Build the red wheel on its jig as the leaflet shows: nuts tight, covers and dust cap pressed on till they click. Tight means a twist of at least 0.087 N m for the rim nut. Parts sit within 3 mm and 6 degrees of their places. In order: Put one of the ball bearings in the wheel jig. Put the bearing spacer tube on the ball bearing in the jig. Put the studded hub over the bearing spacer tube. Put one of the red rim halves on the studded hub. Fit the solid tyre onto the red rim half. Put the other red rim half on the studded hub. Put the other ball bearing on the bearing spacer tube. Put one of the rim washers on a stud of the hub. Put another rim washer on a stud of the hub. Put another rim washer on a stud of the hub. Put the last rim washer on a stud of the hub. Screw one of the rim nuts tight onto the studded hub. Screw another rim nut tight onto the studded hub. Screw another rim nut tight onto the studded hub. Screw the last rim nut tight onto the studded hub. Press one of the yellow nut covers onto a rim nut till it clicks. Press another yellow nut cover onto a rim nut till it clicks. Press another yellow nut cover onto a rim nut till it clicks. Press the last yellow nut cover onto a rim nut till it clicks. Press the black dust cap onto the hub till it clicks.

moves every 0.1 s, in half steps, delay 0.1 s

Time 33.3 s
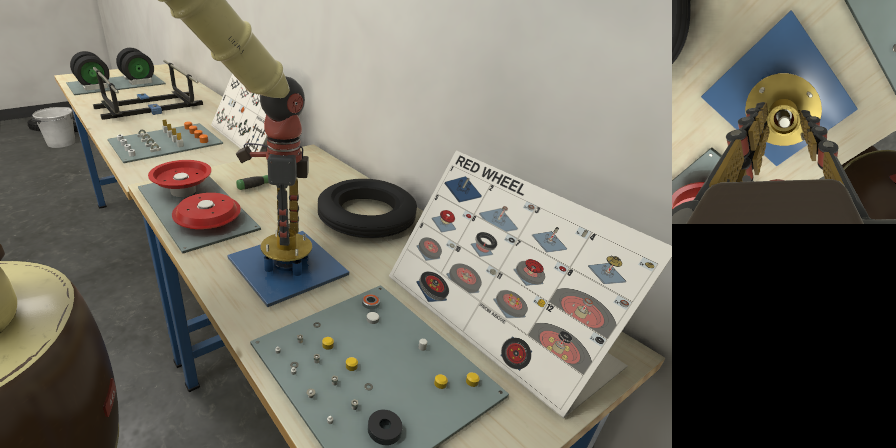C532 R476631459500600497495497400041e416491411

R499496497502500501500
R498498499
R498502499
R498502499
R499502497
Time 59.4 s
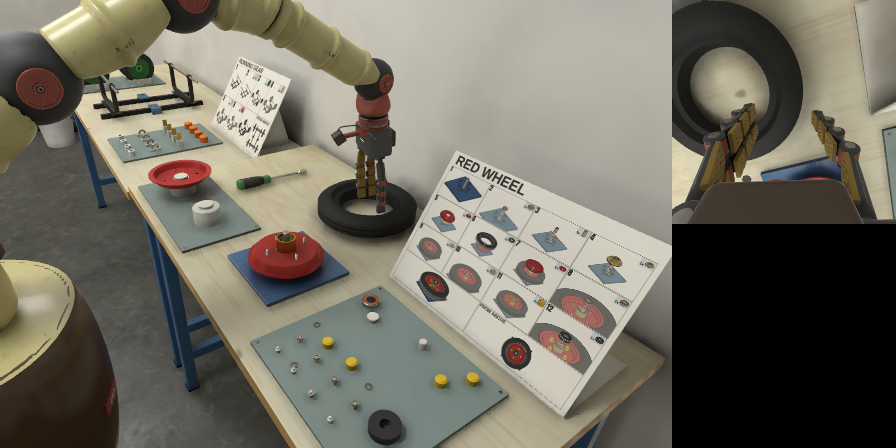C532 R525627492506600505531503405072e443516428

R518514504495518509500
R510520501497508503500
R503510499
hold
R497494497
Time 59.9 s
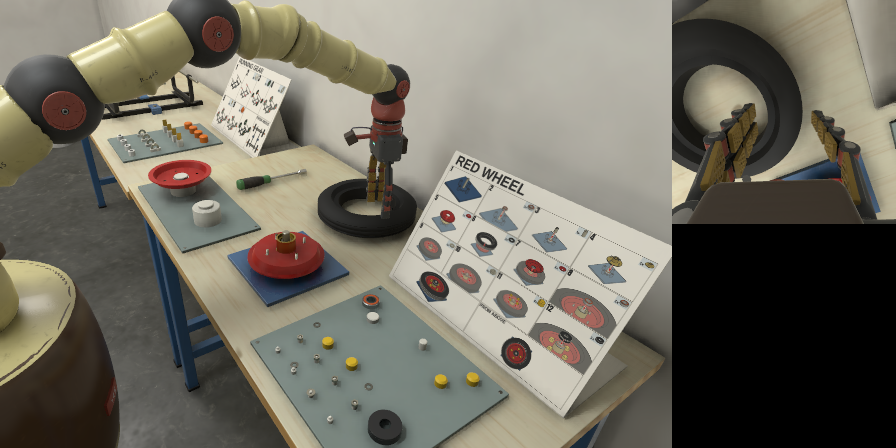C532 R529631493501600501519500402072e448528432

hold
hold
hold
R498496495
hold
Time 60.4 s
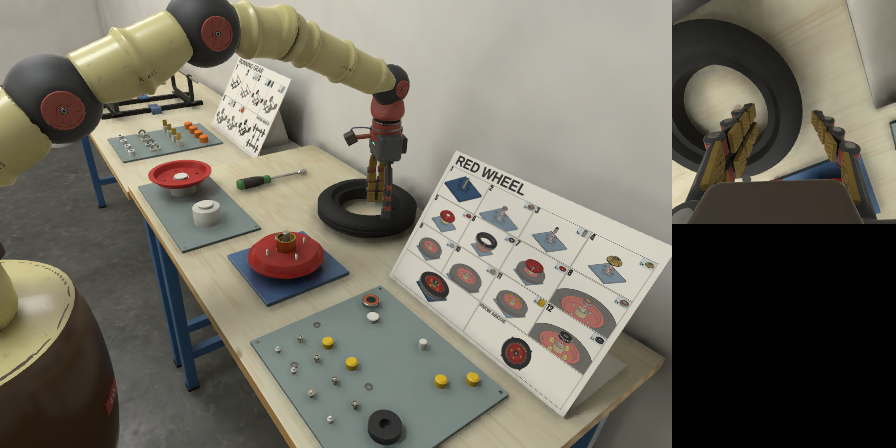C532 R529631493501600501520500402072e448528432

hold
hold
R494508498
R492520497
R492532497499500502500
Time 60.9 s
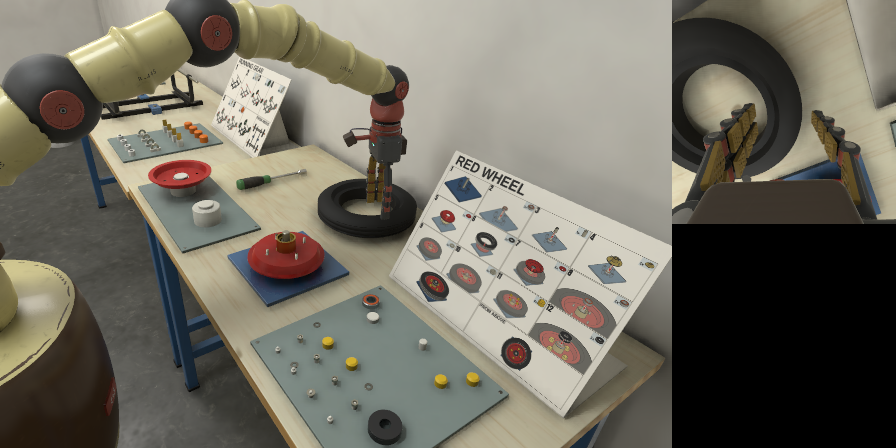C532 R528633493501600501520501402072e448528431

R497534497
R497536497
R497530497
R497516497
hold
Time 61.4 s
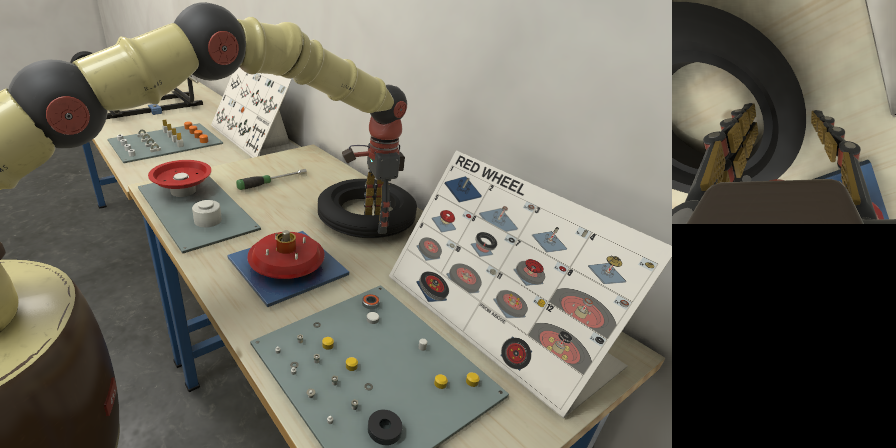C532 R528642493500600500520500402072e450533433

hold
R497496497501500498473
R497496497
hold
hold
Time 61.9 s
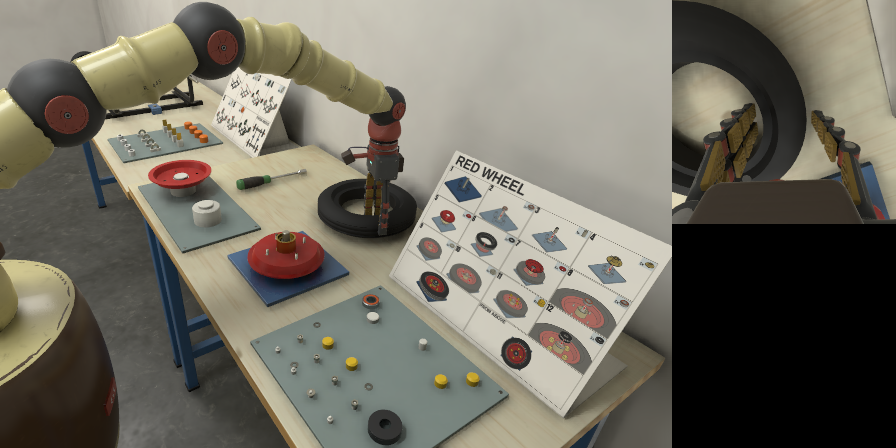C532 R528642493501600501520500402072e450533433

hold
hold
hold
hold
hold
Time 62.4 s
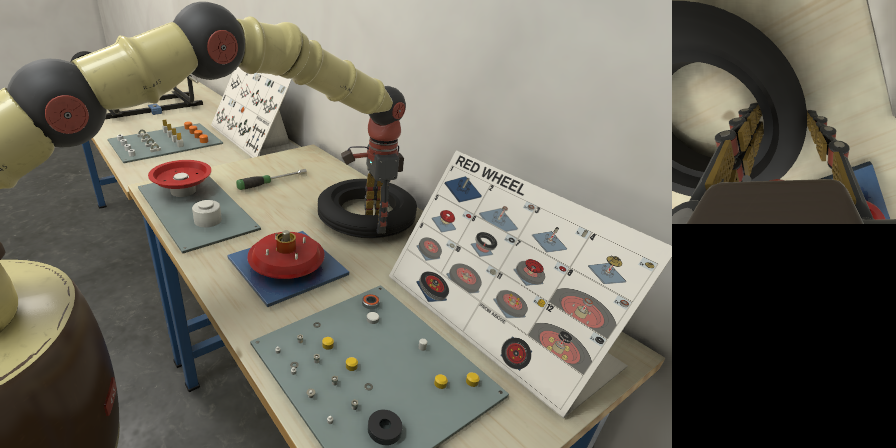C532 R528642493501600501520500402057e450533433

hold
hold
R494472492
R491450484500498500500
R482432468500488500500
R469426455504480499500
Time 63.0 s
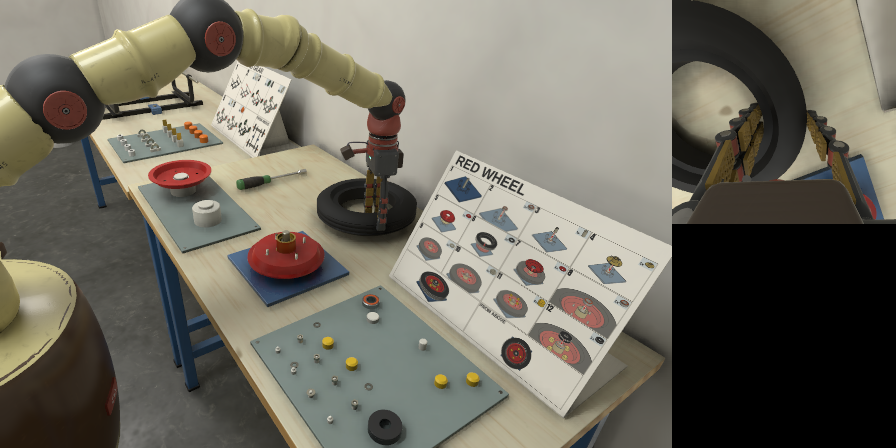C532 R527638491501600498521498402056e449530432

R456416438506474500500
R452414427506472502500
R449420422505472504500
R450430420505472504500
R447442417503470503500
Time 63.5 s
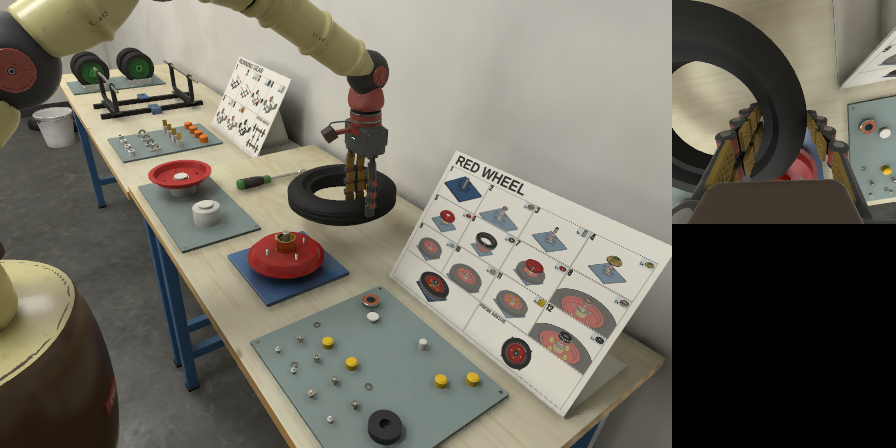C532 R515620473502600499546498411056e438505421

R442452411503468503500
R439466408503466503500
R441476411505466504500
R449490422502470505500
R462504440502474505500
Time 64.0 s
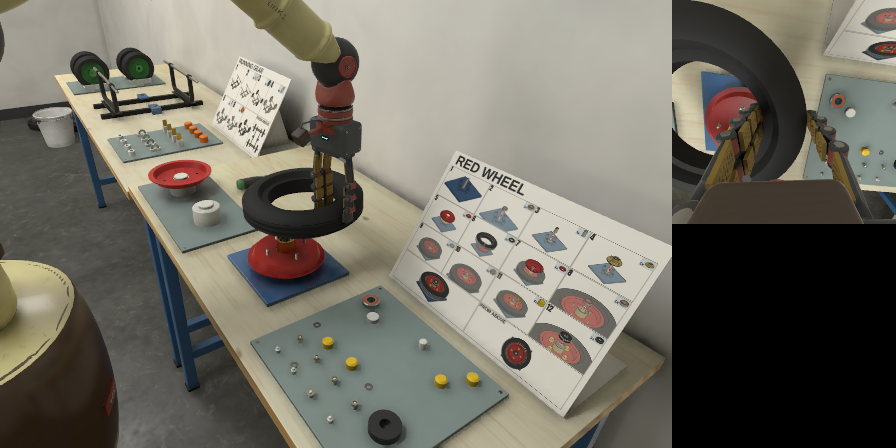C532 R500612450503600500572498431056e425486406

R474528461502486505500
R483548475
R490552486
R496538494
R497516497
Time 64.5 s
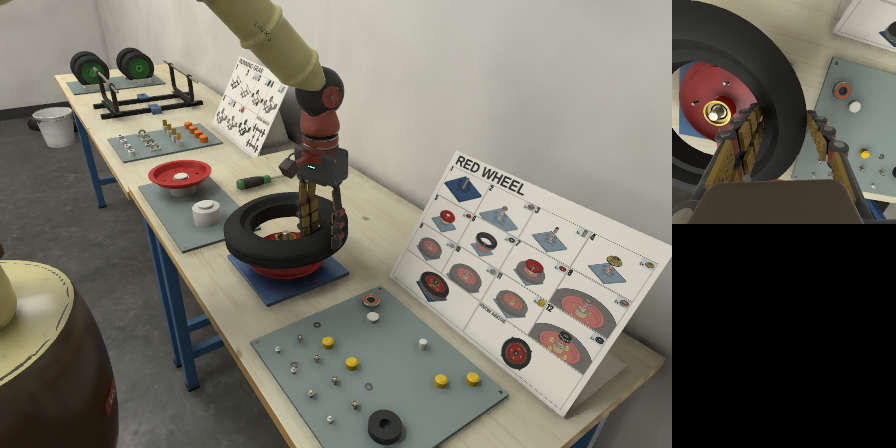C532 R496624443503600499578497437056e424485403

R495498496
hold
R497490497504500506500
R499492497506500508500
hold
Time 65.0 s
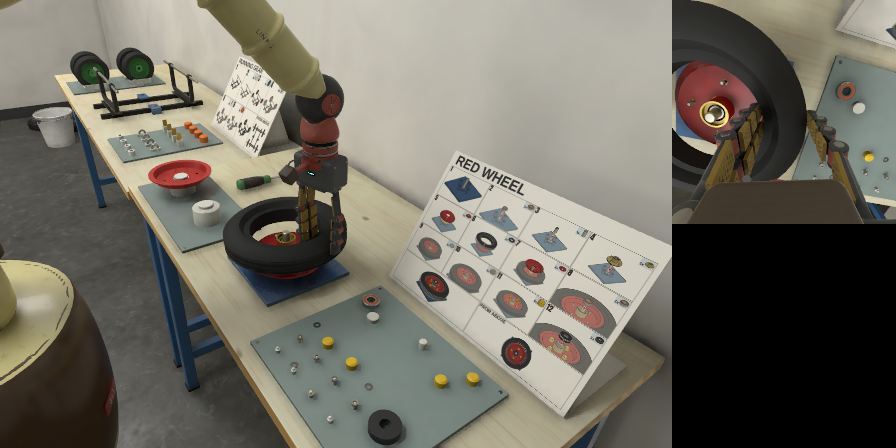C532 R496625443502600499578498438056e426486403

hold
R496504499504500506500
R496514501503500510500
R498522499
R500522500504500506500
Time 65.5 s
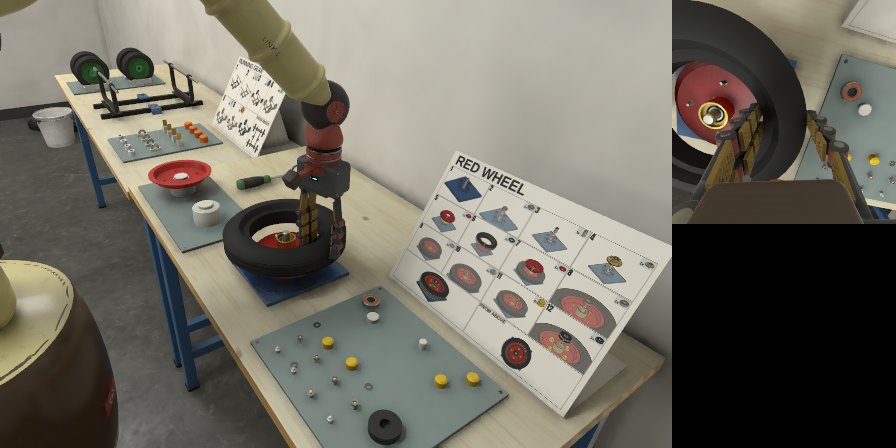C532 R496629443498600500578501438056e428488404

R497522497
R495520496
R497516497
R497510497
R497502497
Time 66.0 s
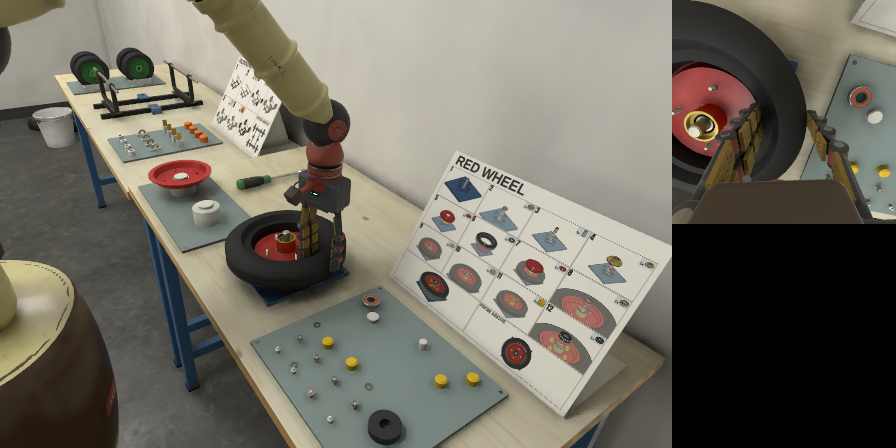C532 R496636443498600500578501438056e432492406

hold
hold
R499498497500500500514
R498498499500500500510
hold
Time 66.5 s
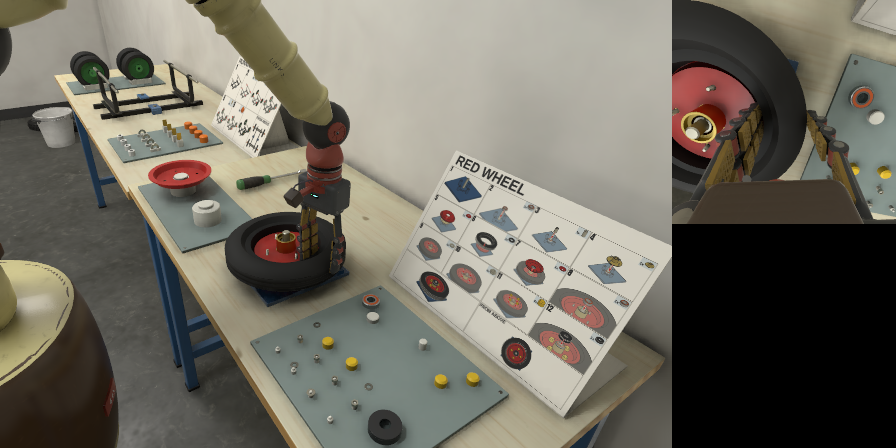C532 R496637443499600500578501438056e432493406

hold
hold
hold
hold
hold
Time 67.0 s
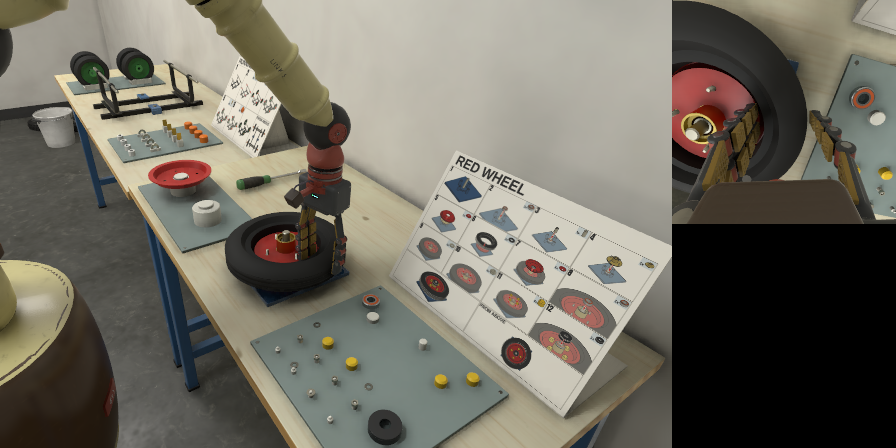C532 R496637443498600500578502438066e433493406

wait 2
R499472497
R496448499500500500460
R485430505501500498460
R470432513503498499460
R463450521505488498500
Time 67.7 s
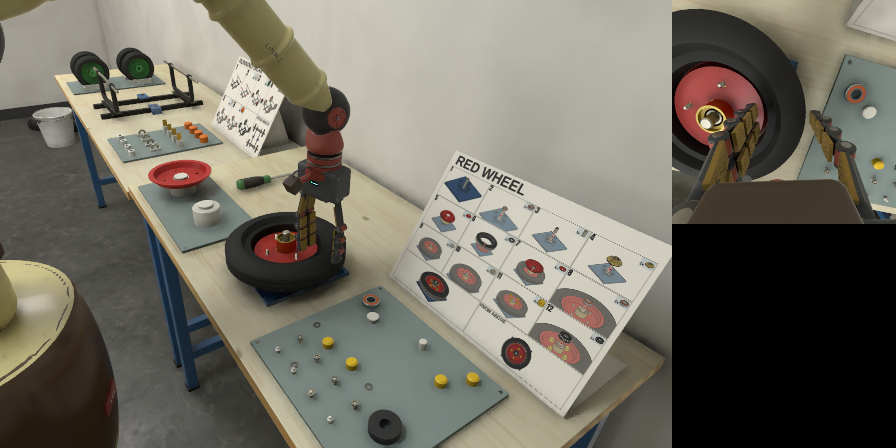C532 R495629443499600500578501438066e428488404

R460474524508478496461
R451490531510470495500
R439494540513468492500
R427494544514466490500
R422494545514466490500
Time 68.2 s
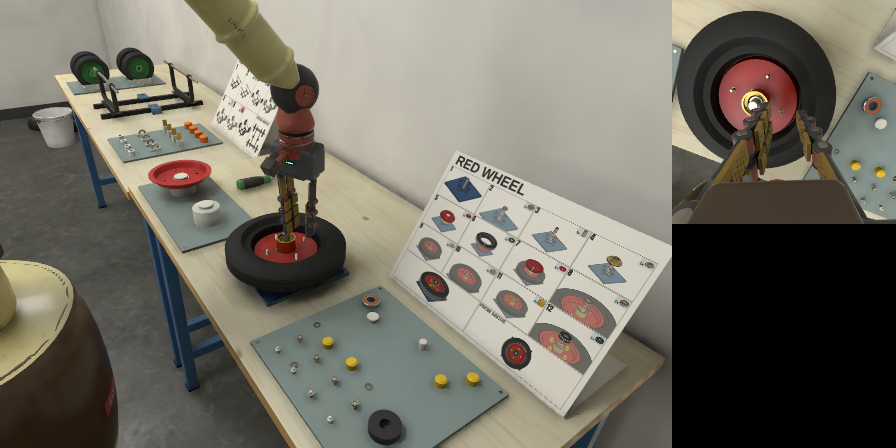C532 R483622452503600508589501455028e417481403

R424494547512466490500
R424496547512466490500
R425496550513466488500
R424498547511466487500
R424498547511466487500e467492514
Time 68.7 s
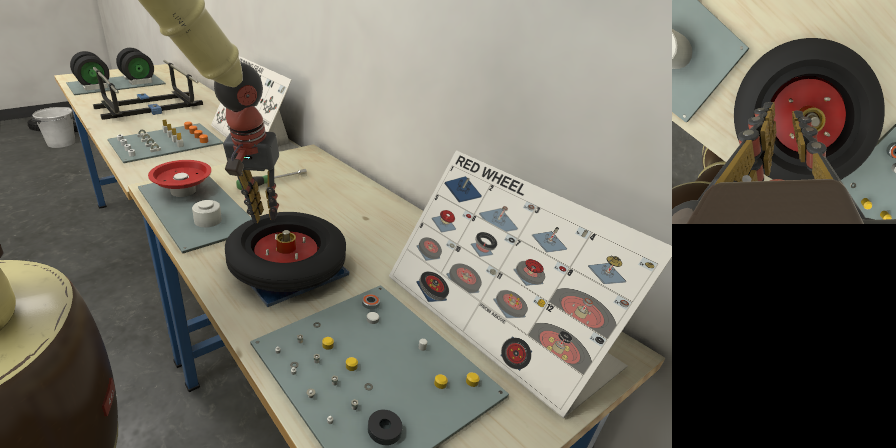C532 R463622465509597521599494484022e404476404

R422502546511466487500e469496515
R423504549510466484500e469500516
R423506549511468483500e467504516
R423504549511468483500
R422506546509468482500
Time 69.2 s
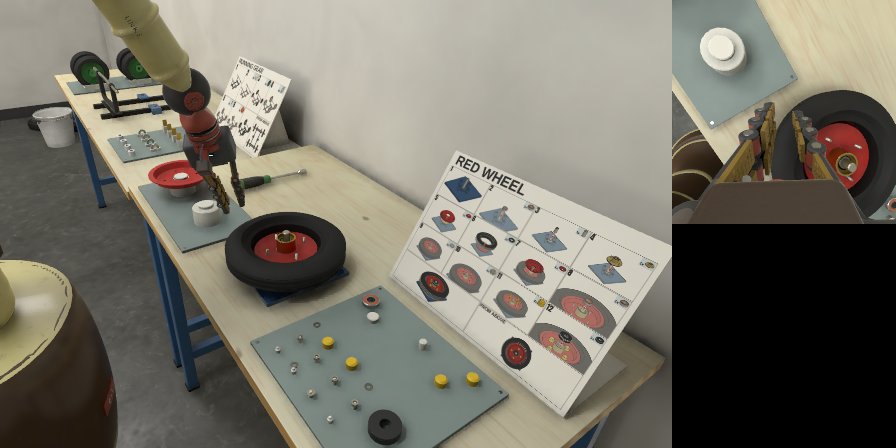C532 R443623478516593532597479513022e394475406

R424504547509468482500
R424504547509468482500
R426502548509470482500
R429502545507472481500
R433502544507474481500
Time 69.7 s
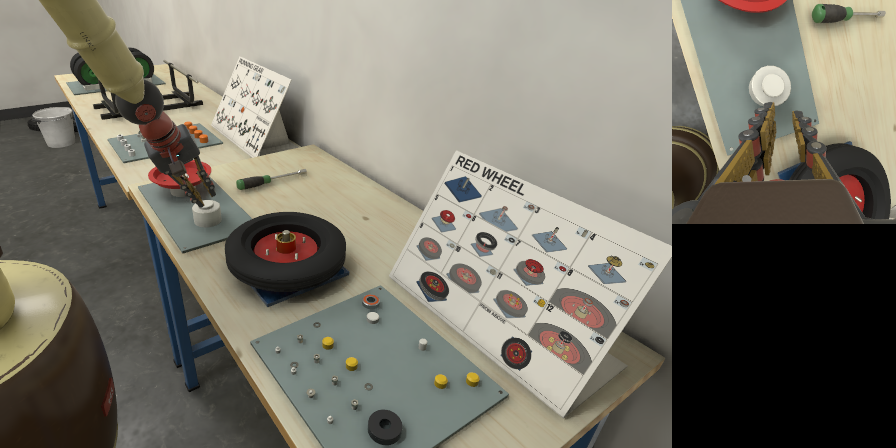C532 R423626491521587544584461537022e384479407

R436504543507476481500
R436502541507476481500
R435502538505476480500
R437500539505476480500
R438502537505478480500e471516532
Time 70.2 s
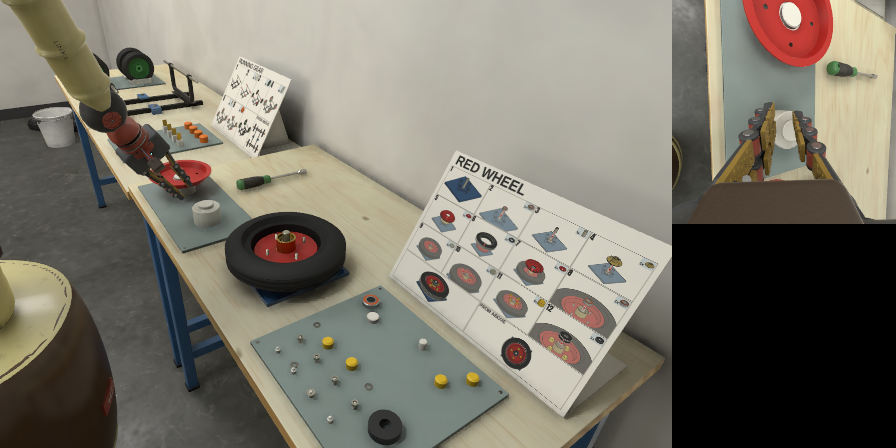C532 R406628502526581553566445552022e376482414

R438502537505478480500e470518532
R438502537505478480500e468520535
R439500540506478479500e468520537
R443504535503480480500
R452502527502484484500
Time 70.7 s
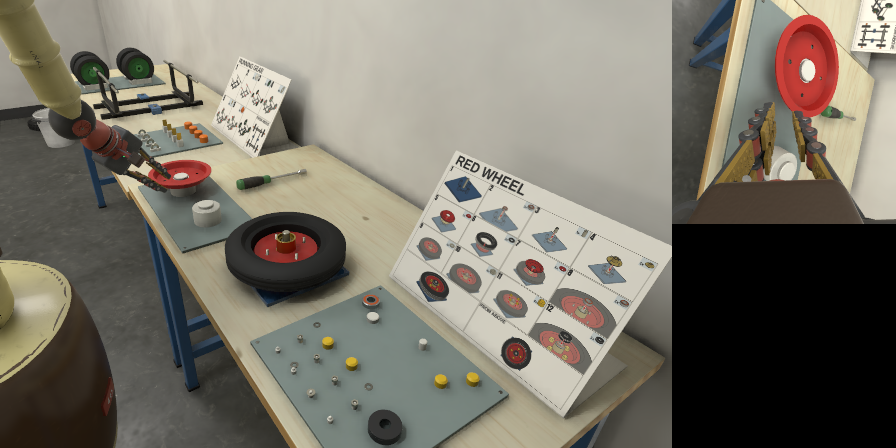C532 R390629513530574561543433561022e368486422

R465498521502488488500
R482498508503494492500
R494496500
hold
hold
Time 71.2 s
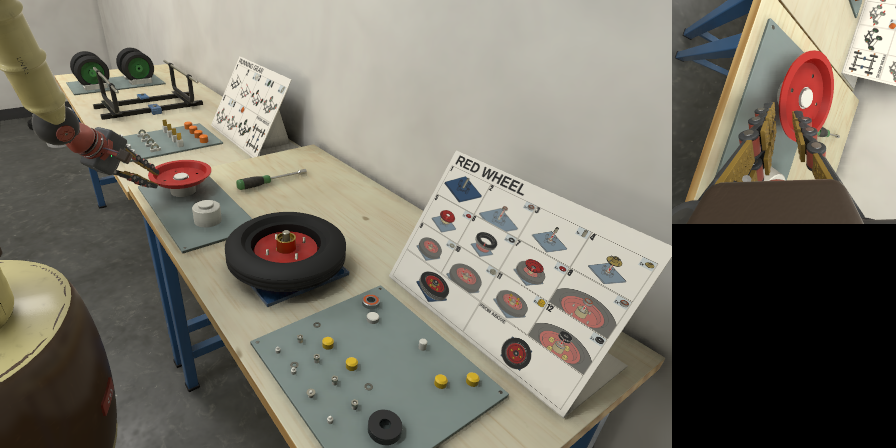C532 R382630518532570564530428563022e363488427

R502508505499498502500
R505518515
R508522518
R507518517
R507516515
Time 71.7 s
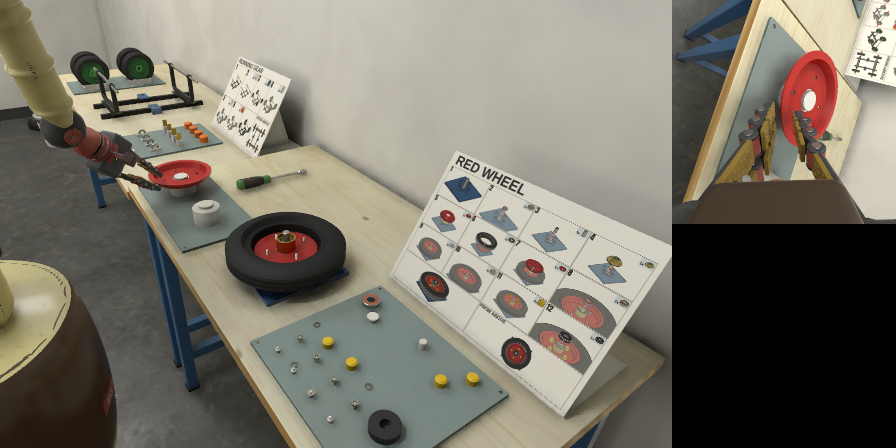C532 R384633521530570564531429563022e364491430

R507516515
R507516515
R506516513
R504508508
R500500500
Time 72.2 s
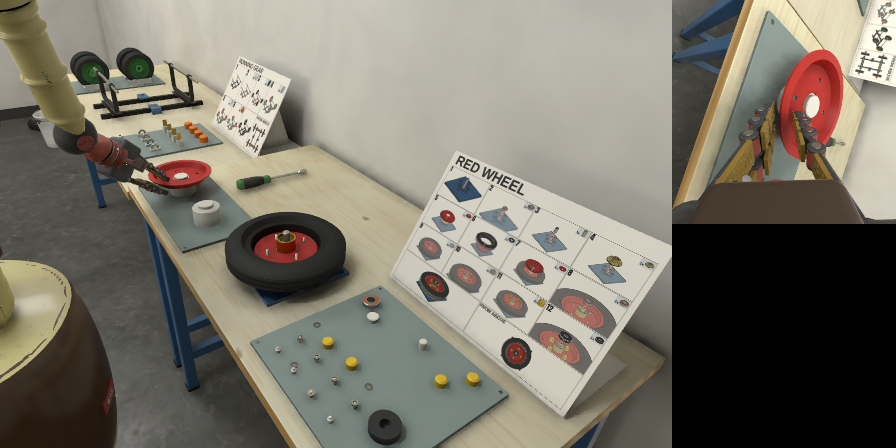C532 R386639526530570564531429563022e365496436

hold
R498496495500500500478
R499496497
hold
hold
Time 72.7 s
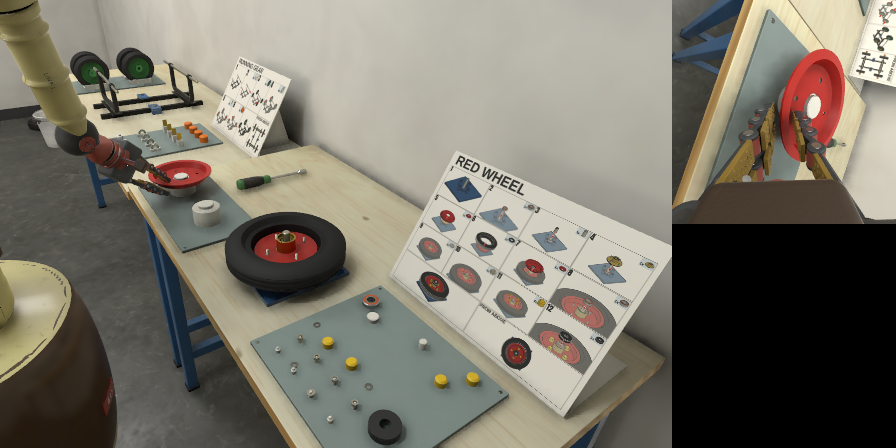C532 R386639526530570564531429563022e365496436

hold
hold
hold
hold
hold
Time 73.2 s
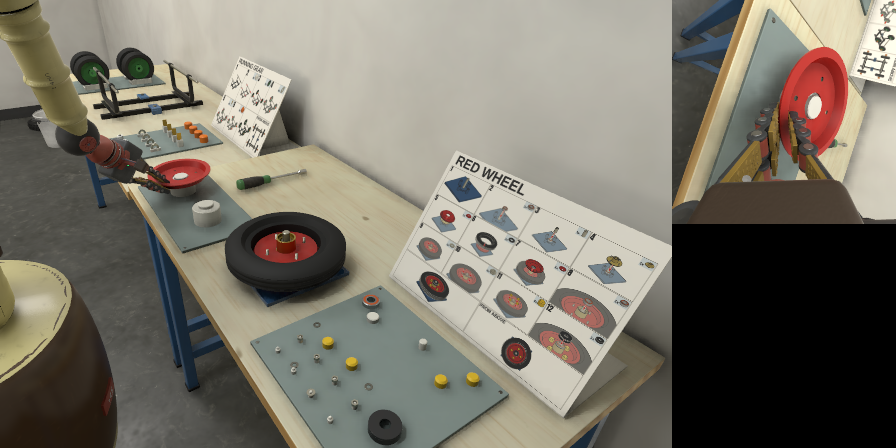C532 R386640526530571564531429564010e366496436

hold
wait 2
R498492499
R498490499
hold
hold
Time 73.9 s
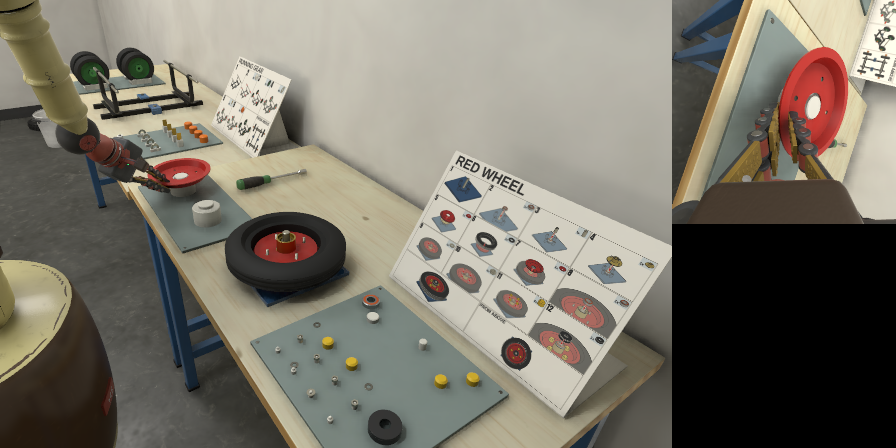C532 R386639526530571564531430564009e366496436

hold
R501472496
R506448489
R520440475
R537452456500500500500
R558466440497502501500
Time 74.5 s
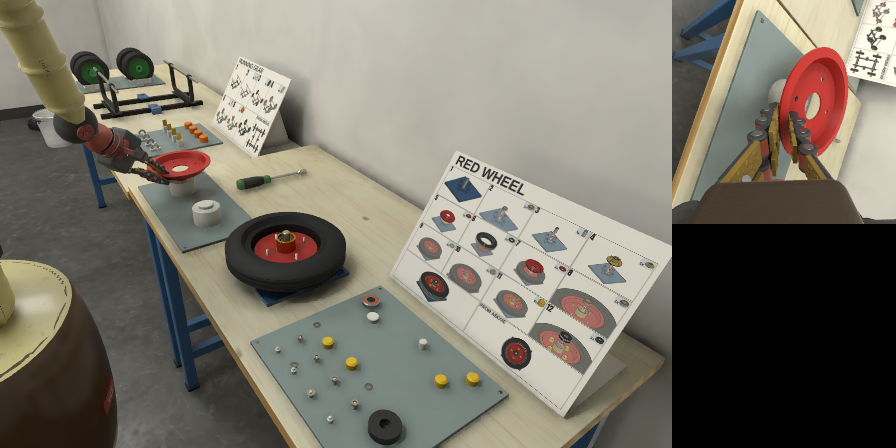C532 R388631524530571564531430564009e367490430

R570478429497502501500
R574486423497502501500
R576486419496500501500
R576484419
R575484421498502499500
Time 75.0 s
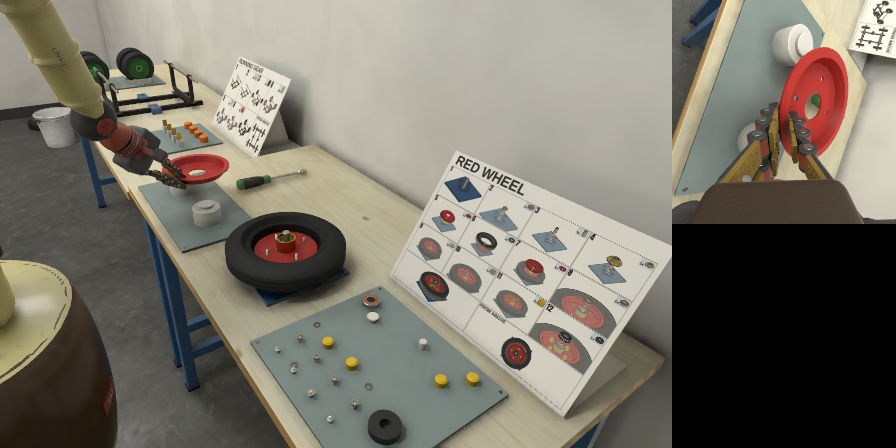C532 R406626506528574561532433567009e376483415

R575484421496502501500
R575484421496502501500
R577484421496502501500
R577484421
R577482421496502499500
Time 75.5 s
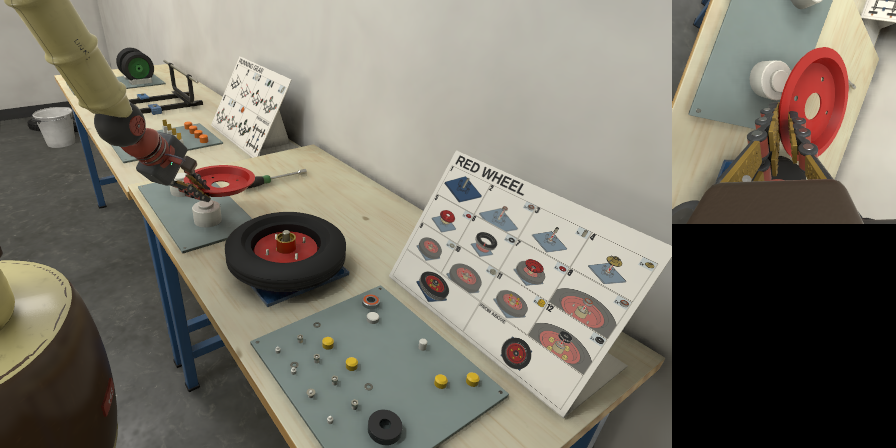C532 R426623485527577558533436570009e383479400

R578484419496502501500
R579484422
R579484422498502499500
R577482421496502499500
R577482421496502501500
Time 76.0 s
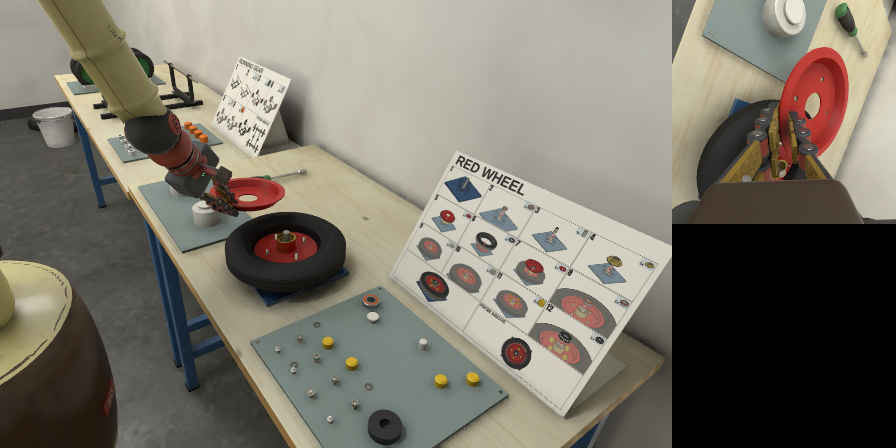C532 R447621464526579555534439572009e393474393

R574484424496502501500
R569488431496502501500
R556502446
R539518461
R521532478
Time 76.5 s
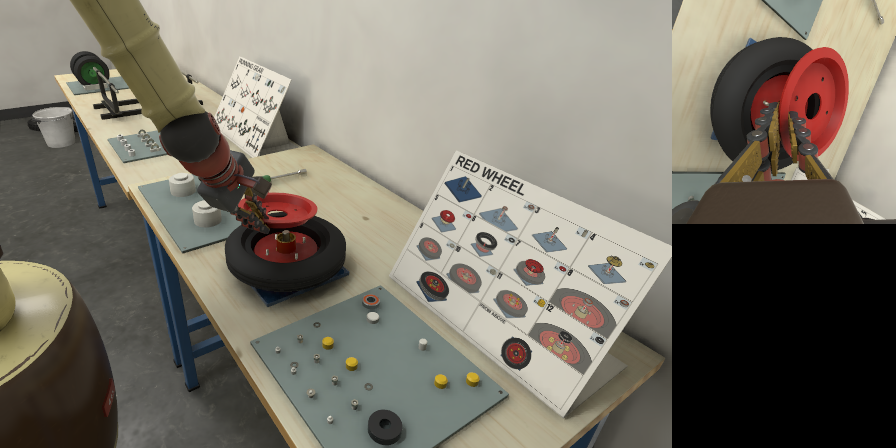C532 R466619445524582551535443574009e403471387

R508536490
R501522498
R498504499501500498500
hold
R497494497
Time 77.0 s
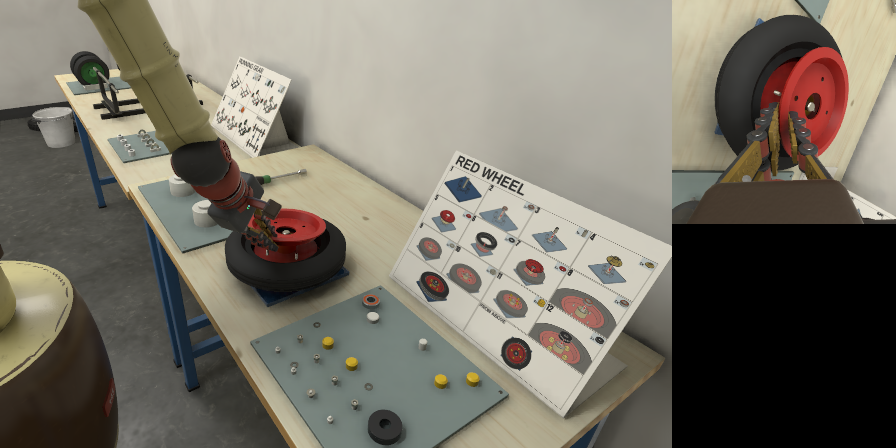C532 R469626443525582551535443574009e409476388

R499498497
R499506497502504501500
R497512497502506501500
R495510496
R497504497
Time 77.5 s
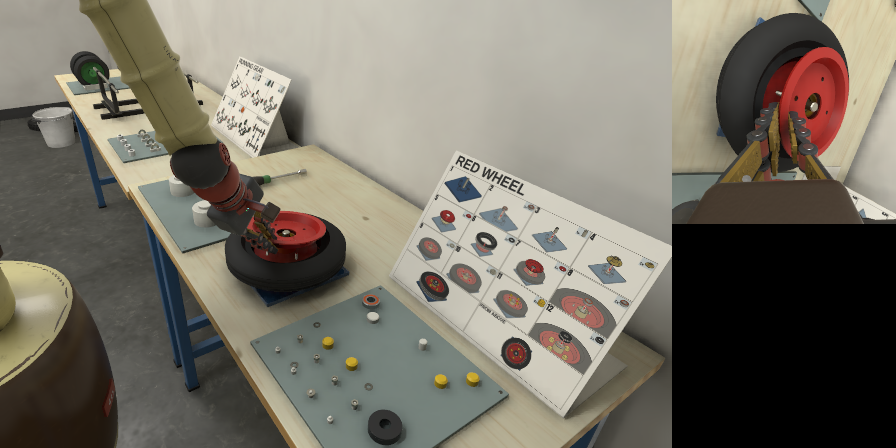C532 R469628443526583550537444574009e410477389

R497500497505500498500
R498500495507500498500
R496502492508500496500
R498502493508500496500
R497502497503500497500
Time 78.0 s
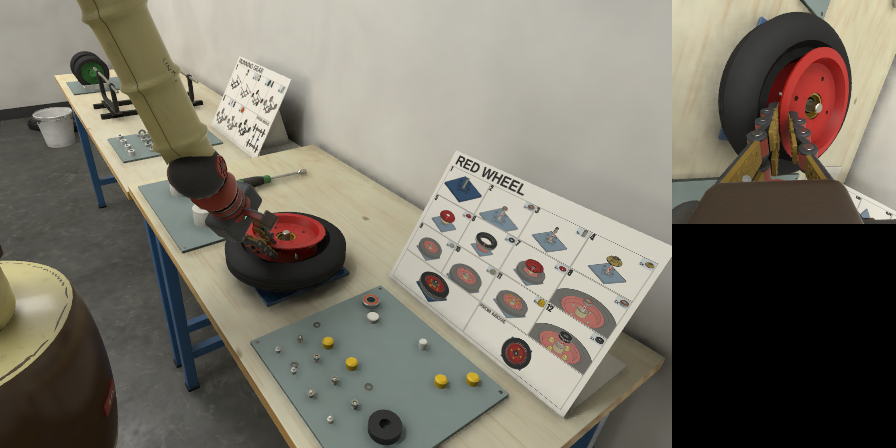C532 R468630442527581553537441572009e412479389

R498502499497500501500
R497502501492500506500
R499500502489500507500
hold
R499494497498500499500
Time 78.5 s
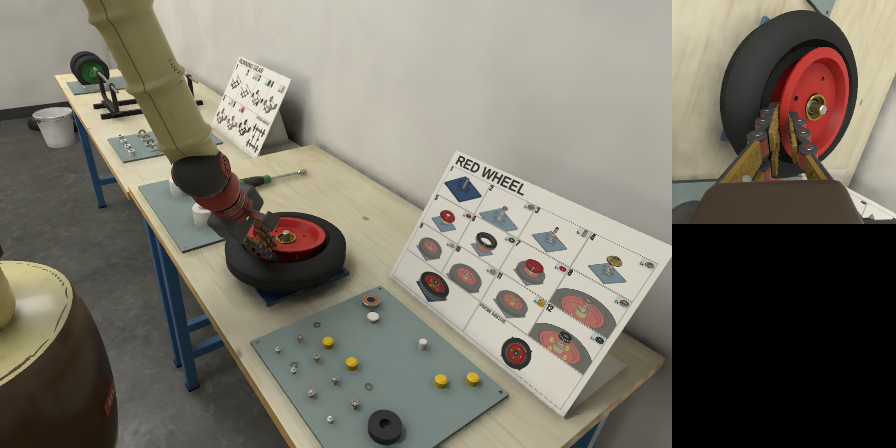C532 R469632443525584549539445574009e413479391

hold
hold
hold
hold
R499496497
hold
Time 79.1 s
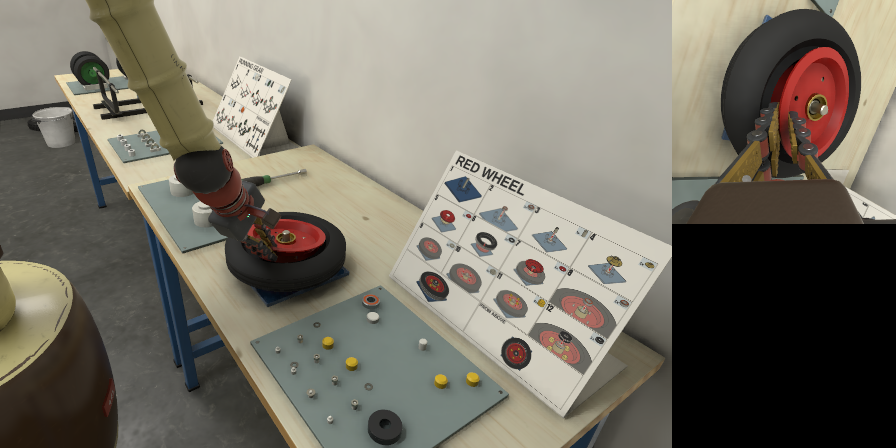C532 R469632443525584547539447575009e413478391

hold
hold
R499496497500500500514
R499496497500500500506
hold
R497496497503500499500
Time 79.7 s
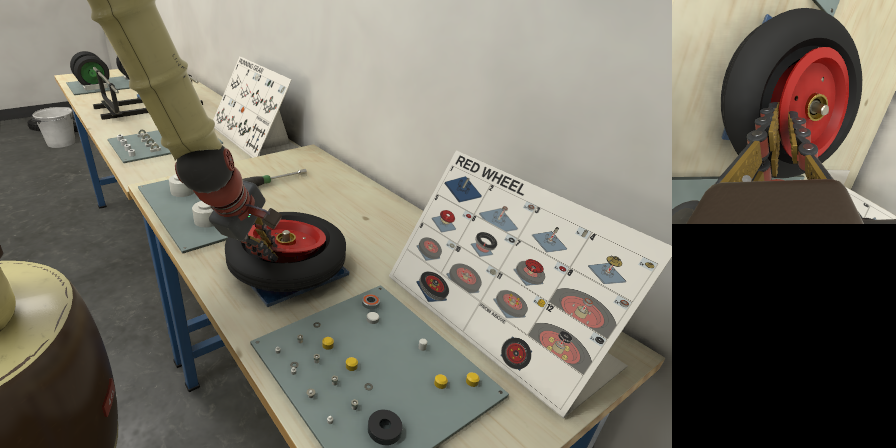C532 R469632443524585547539447576009e413479391

hold
hold
hold
hold
R497494497
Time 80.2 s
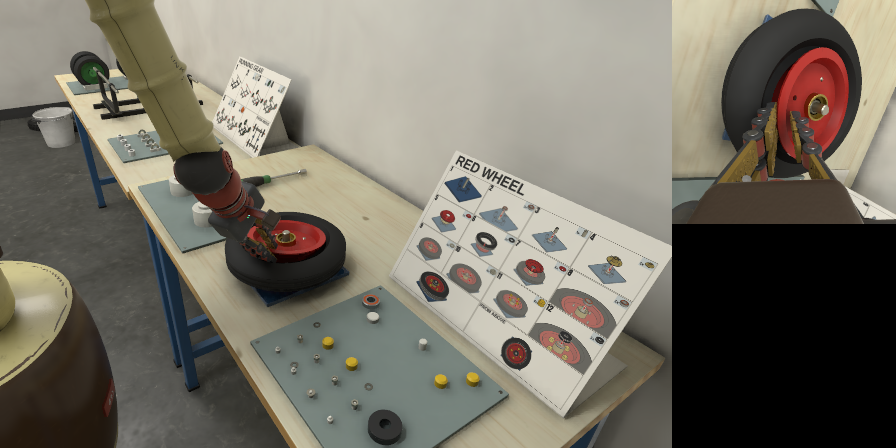C532 R469632442525584548539446575016e413479391

R494492492
R493488489
R492484487
R494484487
R493488489
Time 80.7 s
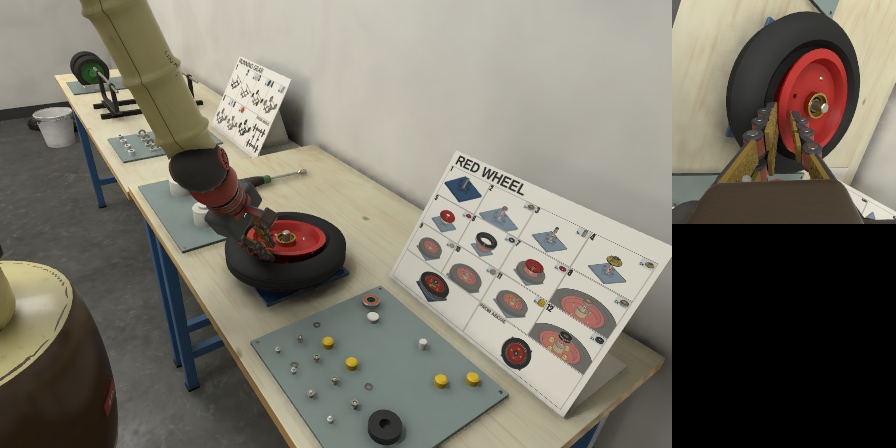C532 R467630441525584548539446575016e411477390

R494490492
R496488492
R496490492
hold
hold
